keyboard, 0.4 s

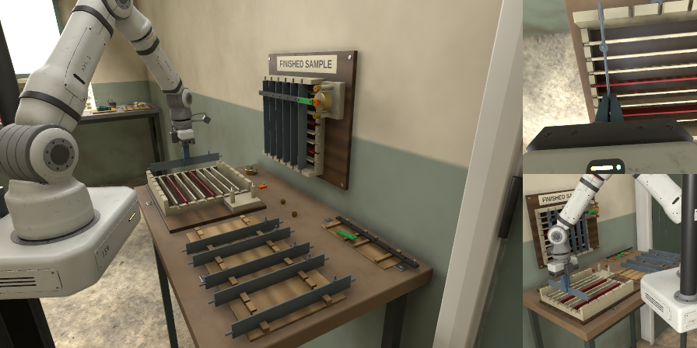R -280 349 1104, 0 100 0, 47 0 -88, 2. Base. Camera 423, -1 34 94, 100 3 0

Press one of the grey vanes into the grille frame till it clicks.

> f4 x2
